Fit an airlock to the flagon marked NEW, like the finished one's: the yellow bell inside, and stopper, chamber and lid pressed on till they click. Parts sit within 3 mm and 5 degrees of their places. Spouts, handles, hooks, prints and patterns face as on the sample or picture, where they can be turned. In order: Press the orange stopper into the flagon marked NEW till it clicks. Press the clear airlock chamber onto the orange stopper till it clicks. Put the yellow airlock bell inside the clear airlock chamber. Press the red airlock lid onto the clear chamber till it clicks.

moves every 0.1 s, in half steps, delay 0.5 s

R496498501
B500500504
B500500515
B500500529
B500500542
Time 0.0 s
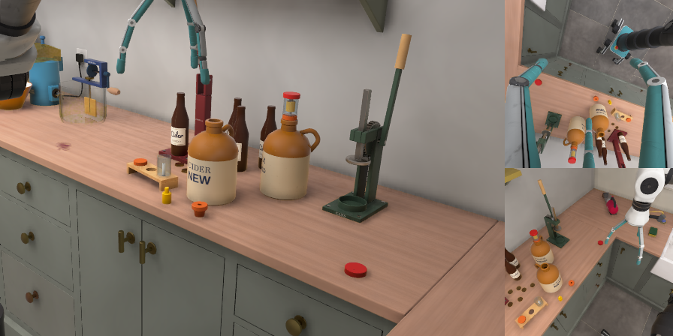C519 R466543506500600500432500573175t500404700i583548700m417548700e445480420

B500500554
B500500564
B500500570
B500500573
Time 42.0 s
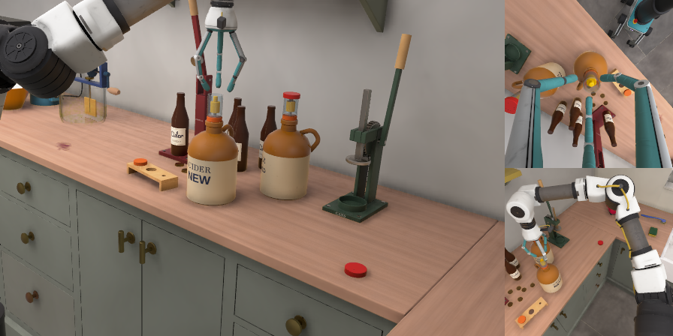C519 R481569610500600500410500543057t500465700i530518700m470517699e482490520

R591550398
R591554398e534596415
R589558399e531610419
R586560401
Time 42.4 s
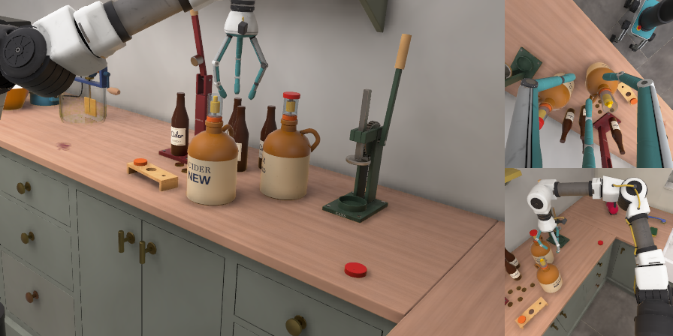C519 R496571594500600501410500543064t500462700i533519699m467519699e489496504

R578560409
R570556419e516662455
R563554428e511702486
R566560425e499700494
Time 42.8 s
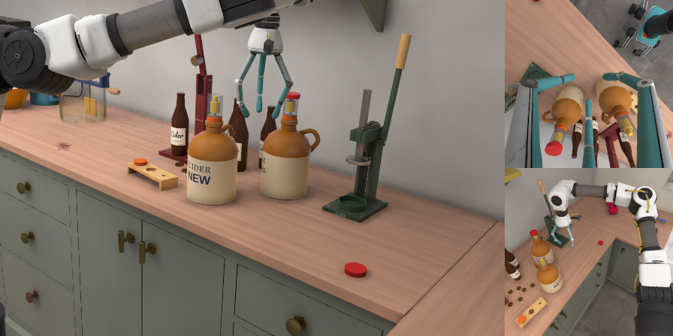C519 R511579578500600501410499543064t500462700i533519699m467519699e494508489

R574568416e487654483
R580576401e481598465
R583578396e480554450
R583580398e482538453
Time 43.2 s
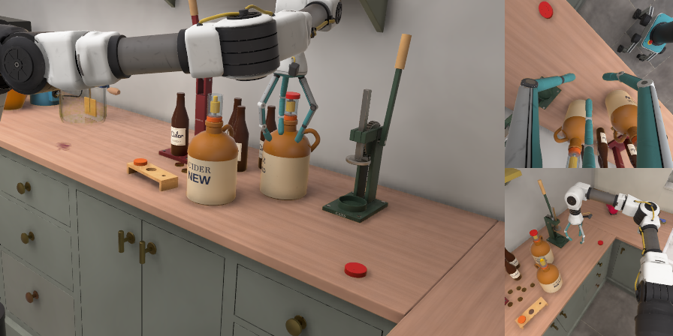C519 R526589561500600501410499543064t500462700i533519699m467519699e499538477

R583582404e482534461
R580584407
R578586411
R572588416
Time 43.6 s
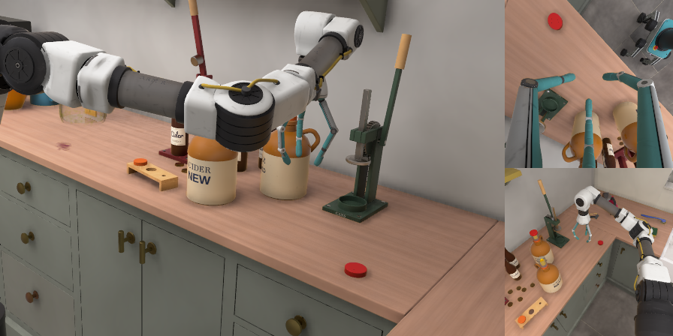C519 R538601549499600501410499543064t500462700i533519699m467519699e497559473

R564586424
R554580434
R543572444
R532562458
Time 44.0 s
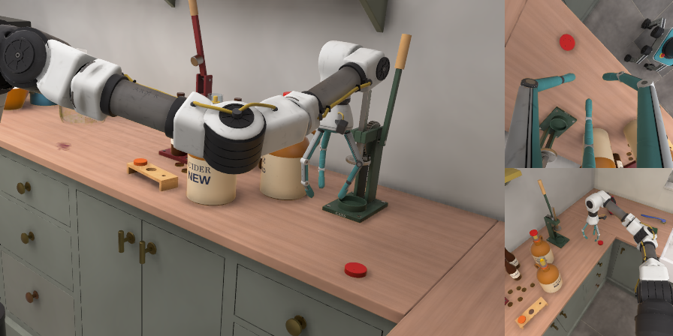C519 R549612536499600501410499543064t500462700i533519699m467519699e494564469

R524552468
R515540481
R507528489
R499514494
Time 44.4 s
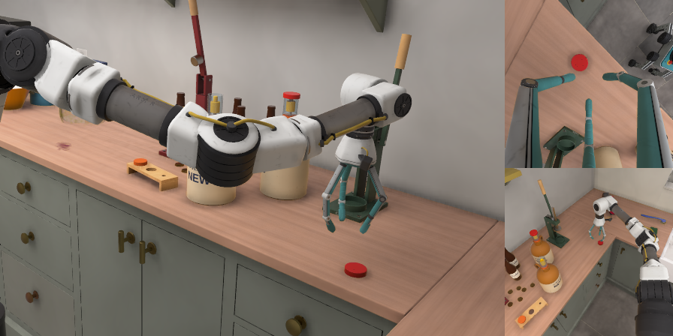C519 R561626524499600500410499543064t500462700i533519699m467519699e492568466

hold
hold
hold
R496502499
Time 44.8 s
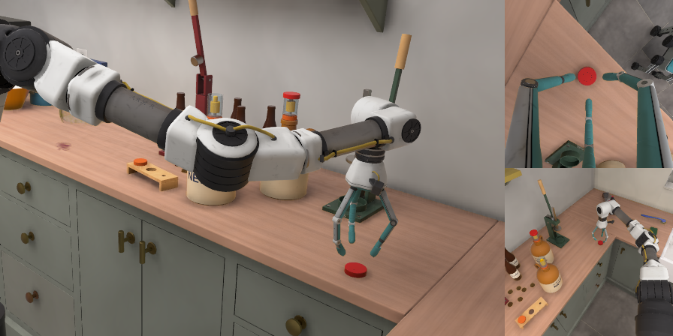C519 R566636518500600500410500543064t500462700i533519699m467519699e492570466

R497510497
R497522497
R497532497
R497536497
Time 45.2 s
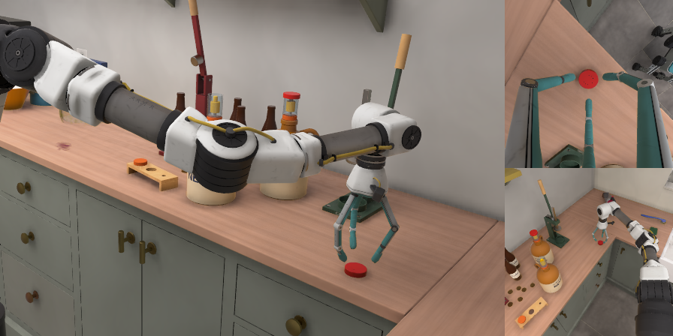C519 R566638517500600500410500543064t500462700i533519699m467519699e491570466

R497534497
R497528497
R496518499
R494510499
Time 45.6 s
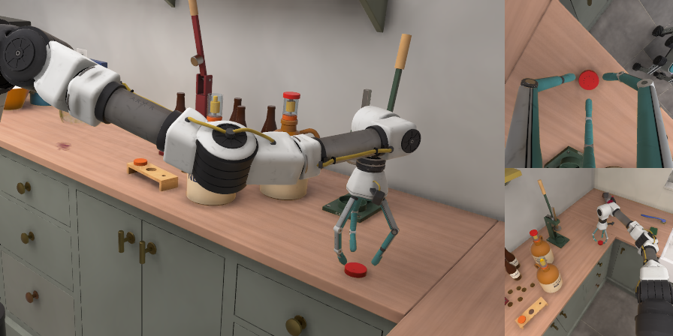C519 R567641517500600500410500543064t500462700i533519699m467519699e491571466

hold
hold
hold
Rt500506500i495497500m505497500
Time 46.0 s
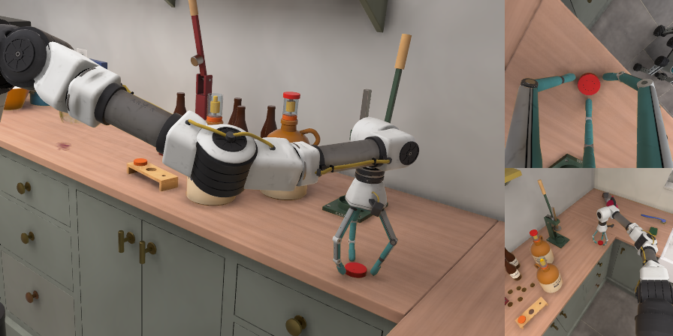C519 R567647517500600500410500543064t500462700i533519699m467519699e491573467

Rt500512500i491495500m510495500
Rt500512500i490494500m510494500
R497498497t500506500i496498500m504498500
Rt500505498i494497498m506496498
Rt500517494i479488493m521488493
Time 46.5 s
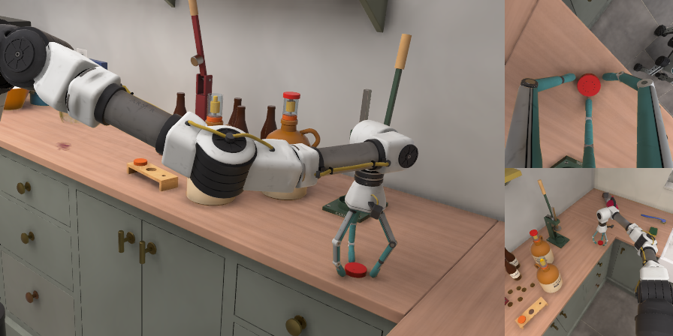C519 R567647517500600500410500543063t500462700i533519699m467519699e491573467

Rt500528490i465479486m535479486
Rt500531489i461476483m540477483
R494490499i461476483m539477483
R494476499
R488454508i461475483
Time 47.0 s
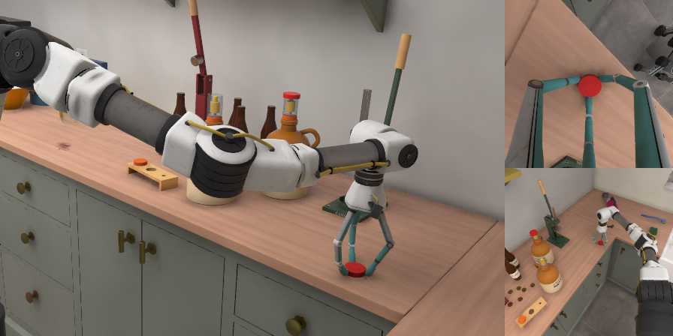C519 R567647517500600500410500543046t500473700i526515699m474515700e491573467

R475430521
R458412540
R440402556
R426398571
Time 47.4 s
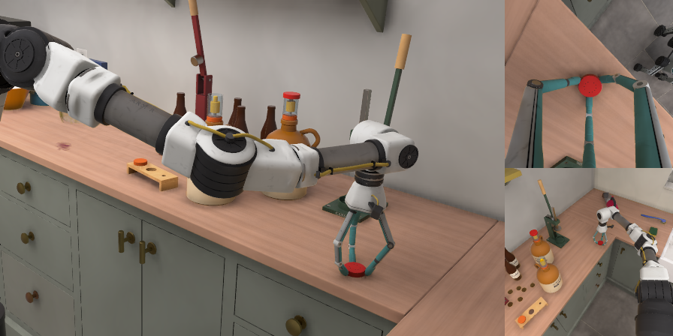C519 R567647517500600500410500543042t500475698i525516699m476514699e491573467

R418400580e513480517
R414402583e516472522
R413404585e520450521
R411406586e522434521
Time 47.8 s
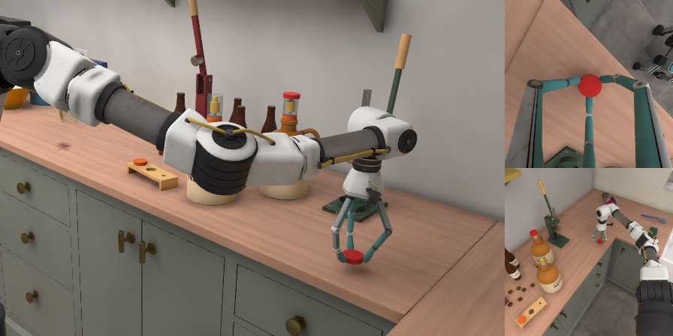C519 R564639520500600500410500543042t500475698i525516699m476514699e491571465

R409410586e523426526
R408412588t500529490m539478483e523422534
R410414588
R410414590
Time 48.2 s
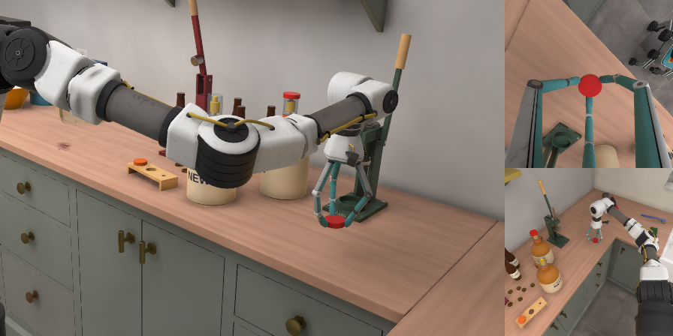C519 R553623532501600500410501543042t500475698i525516699m476514699e493568467

R408414590
R408414588
R408416590
R408418590
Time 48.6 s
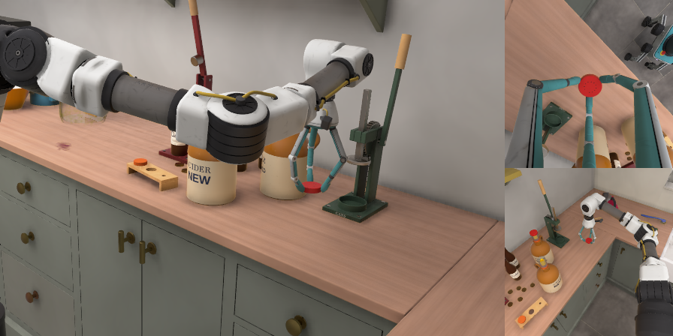C519 R540609546501600500410501543042t500475698i525516699m476514699e496557470

R405418591502498502500
R405420593
R405420593
R405422593
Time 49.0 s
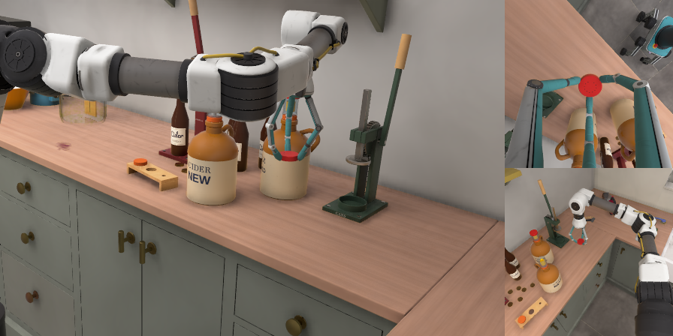C519 R526596561501600500410501543042t500475698i525515699m477515699e499540477

R405424593
R405426595
R405428595
R407436592e459442591
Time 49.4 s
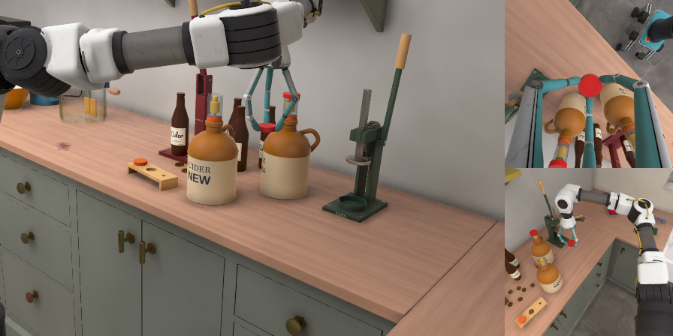C519 R510582578501600500410501543042t500475698i525515699m477515699e497516492

R413444585e460454585
R422458575e464466576
R434472563t500528491i460475482e471478565
R448488548
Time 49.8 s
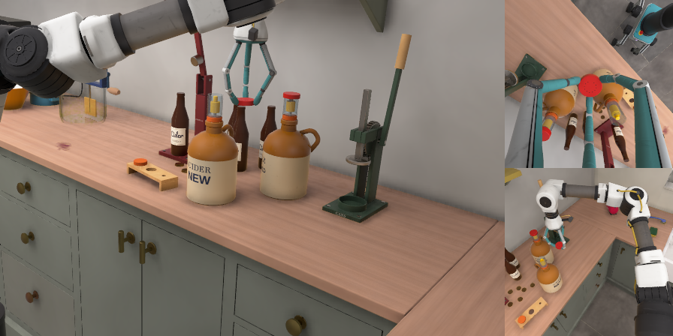C519 R498572591500600500410500543042t500475698i525515699m477515699e493505502

R464502531
R480508518
hold
hold
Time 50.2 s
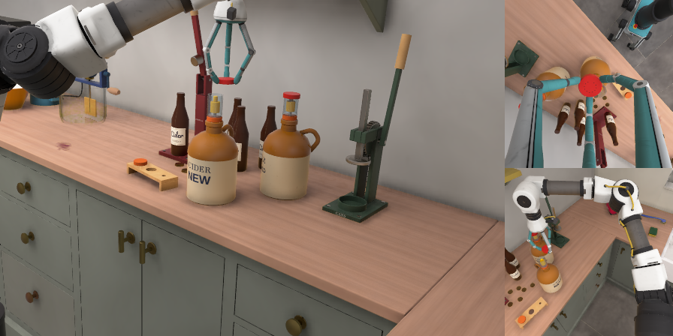C519 R485563606500600500410500543042t500475698i525515699m477515699e486495516

R496500499
hold
R497498497
hold
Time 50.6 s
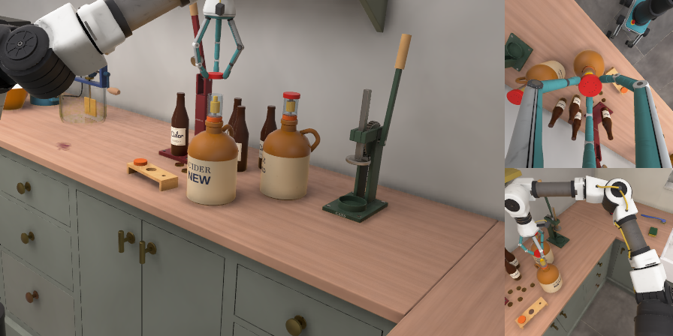C519 R478562613500600500410500543042t500475698i525515699m477515699e483493523

hold
hold
hold
hold
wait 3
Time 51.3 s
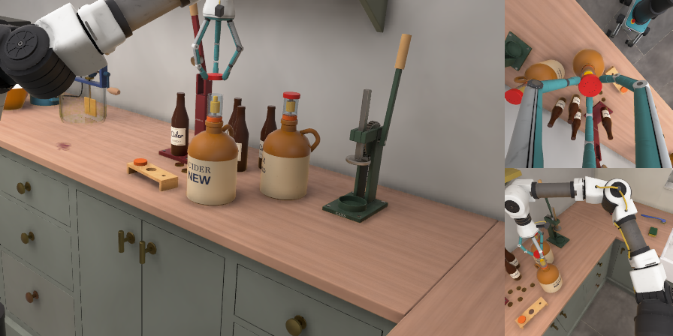C519 R478563613500600500410500543042t500475698i525515699m477515699e483493523

R498512498
R500526498
R502540498
R502546498
R500544500
R498536500
R496526499
R497520497
hold
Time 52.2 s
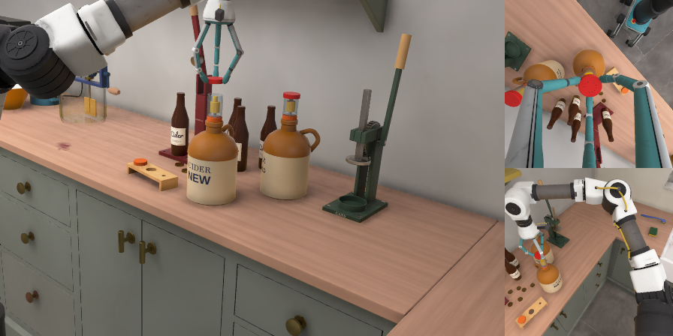C519 R478566613500600500410500543042t500475698i525515699m477515699e484494523

hold
hold
hold
hold
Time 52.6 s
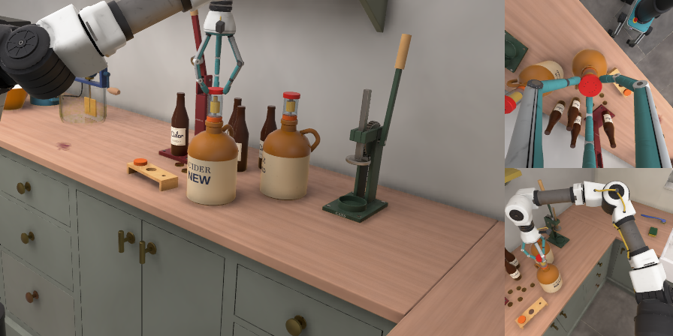C519 R479573613500600500410500543042t500475698i525515699m477515699e485496523

hold
hold
R496506499
R496514499i459475481m538477482
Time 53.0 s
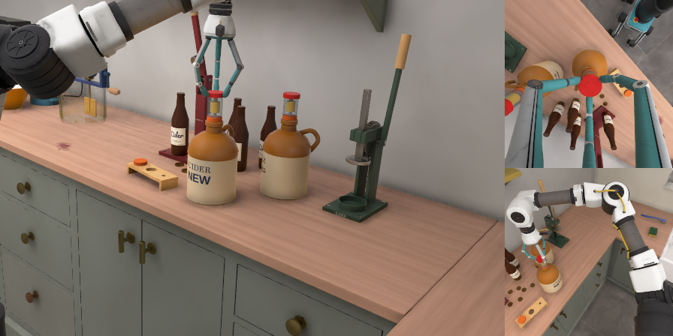C519 R479574613500600500410500543042t500475698i525515699m477515699e485497523

R497520497e510518502
R497522497t501527492i460476482
R498528498
R498532498t501528491m538479483
R500532498t500531489i462478484m537479484
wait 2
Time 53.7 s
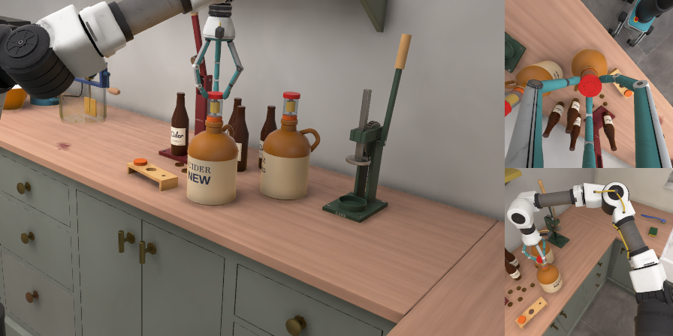C519 R479576613500600501409499543042t500474698i525515698m477514698e486498523

R500526498
R500516498
R500506498
R498496498
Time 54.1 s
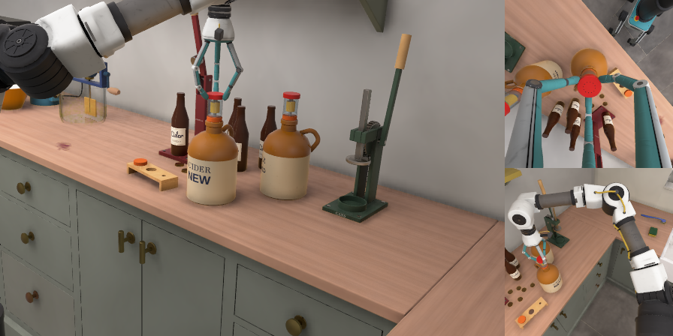C519 R479576613500600501409499542042t500474698i525514698m477513698e486498524

R498490498
R498490498
hold
hold
hold
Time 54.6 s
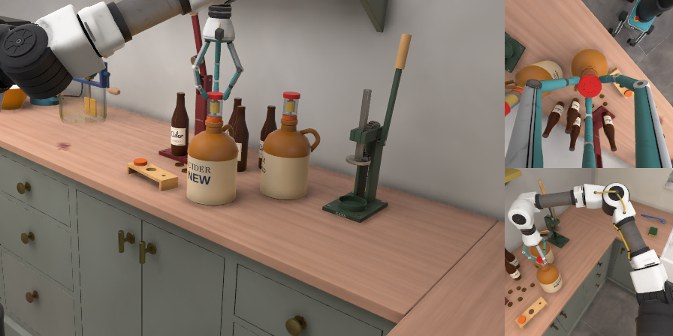C519 R479576613500600501409499542042t500474698i525515698m477513698e486498524

hold
Rt500516496i480488494m519488494
Rt500499500i500500501m500500501
Ri501500500m499500500
